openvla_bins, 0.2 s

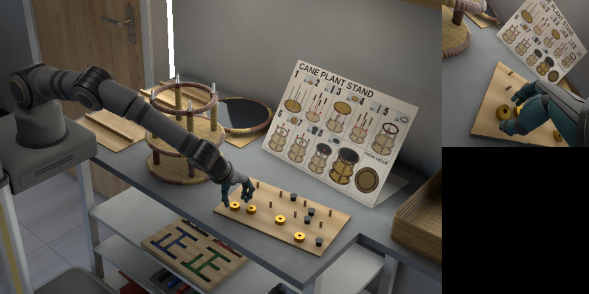R 40 143 1581, -1 85 53, 85 -28 45, 42, tips 13 12 104, 18 66 106, 3 67 106. Base. Camera 1005, 1 -84 -53

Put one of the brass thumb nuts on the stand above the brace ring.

127 134 133 128 128 128 133 128 128 128 128 128 128 128 128 128 128 128 128
